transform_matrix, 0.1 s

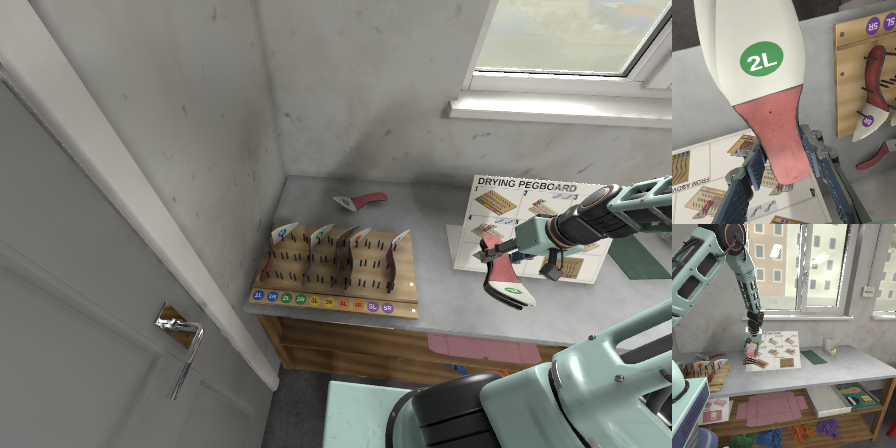R 434 -229 177, 30 16 -94, -3 99 15, 46. Base. Head 6 49. Camera -2 143 763, 66 7 -75, 10 -99 0
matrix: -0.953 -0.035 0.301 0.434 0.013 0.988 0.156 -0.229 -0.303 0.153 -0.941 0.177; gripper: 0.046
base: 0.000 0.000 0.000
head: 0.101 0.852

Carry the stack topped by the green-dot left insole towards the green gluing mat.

matrix: -0.953 -0.035 0.300 0.434 0.013 0.988 0.157 -0.229 -0.301 0.153 -0.941 0.178; gripper: 0.033
base: 0.000 -0.008 0.000
head: 0.098 0.850
